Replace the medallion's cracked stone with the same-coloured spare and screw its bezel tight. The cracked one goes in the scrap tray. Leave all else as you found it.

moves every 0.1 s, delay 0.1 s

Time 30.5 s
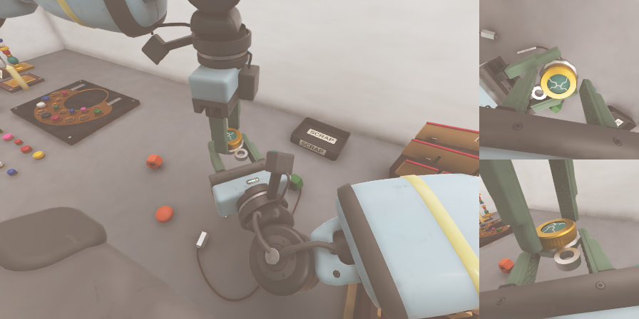C546 R491561320463500593593500537050e577521261 L493557318500600500537500593056e416507320 E528547

L500500500500548500500
L500500500500553501500
L500500500500555501500
L500500499500555500500e501508503
L500500500500555500500
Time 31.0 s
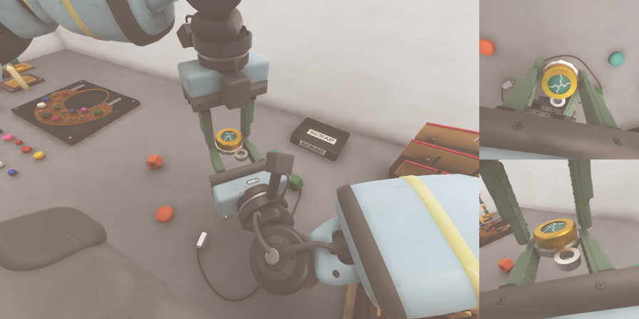C546 R491561320463500593593500537050e577521261 L493557317500600500597500526056e417512323 E528547

L500500500501556500500
L500501500501555500500e500506502
L500500500500554500500e500500500
L500500500500553501500
L500500500501554501500
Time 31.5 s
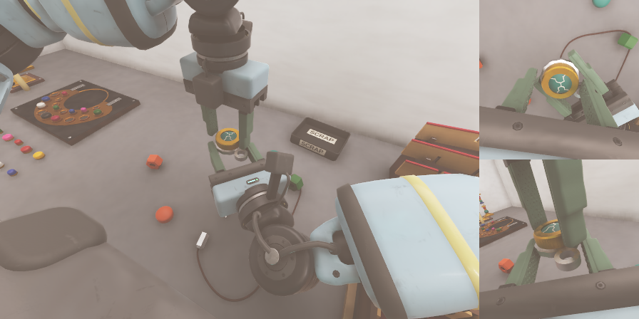C546 R491561320463500593593500537050e578521261 L493557318500600500572500431056e417516324 E528547

L500501500501555500500e501507502
L500500499500555500500
L500499499500555501500
L500500500500556501500e503508503
L500500501500556500500
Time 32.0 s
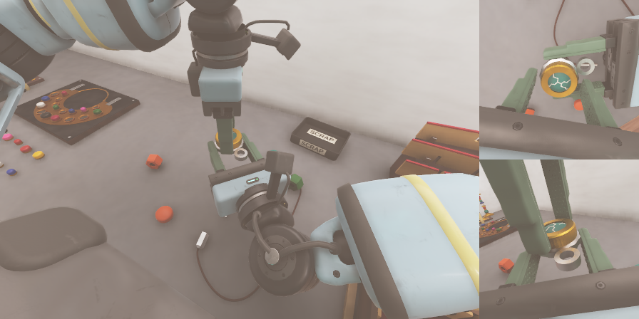C546 R491561320463500593593500537050e578521260 L493557317500600500488500401056e418519325 E528547

L500500500501555500500e502507502
L500501500501555500500
L500500500500555500500e503504501
L500500500500555500500
L500500500501555500500
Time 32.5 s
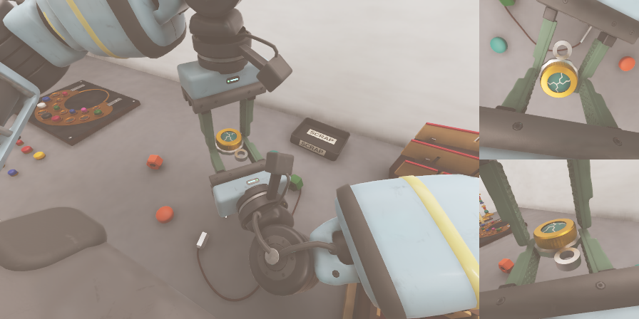C546 R491562320463500593593500537050e577521261 L493558318500600500405500469056e420524326 E528547

L500500500501555500500
L500500500500556500500e502505501
L500500500500556500500
L500500500501555501500e500501501
L500500500501555500500e499496499
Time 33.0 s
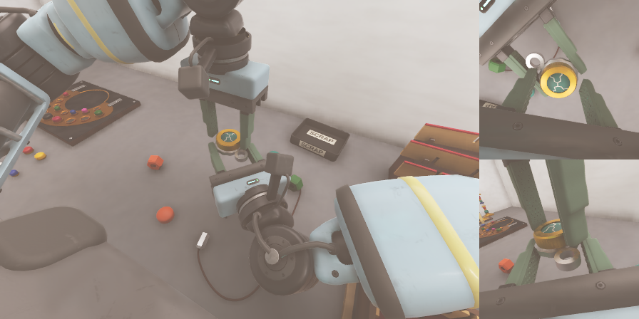C546 R491562320463500593593500537050e578522261 L493558318500600500425500566056e421527327 E528547

R500499500 L500499500500553500500e498494499
L500499500500548500500
L500501500500538500500e501500501
L500501500500527500500
L500500500500514500500
